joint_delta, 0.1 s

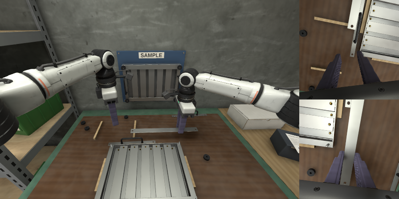R joints 89 47 -87 86 89 -92 -37, 523 -283 85, 0 -1 -100, 97 -25 1, 25. L joints 100 -5 -97 35 102 -94 -44, 593 12 155, 0 0 -100, -100 -9 0, 40. Torso joints 393. Base. Camera 157 -25 505, 82 -24 -52, -28 -96 0

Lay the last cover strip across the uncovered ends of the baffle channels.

R494437511520499493579475 L500500500501500500500500 B500500500
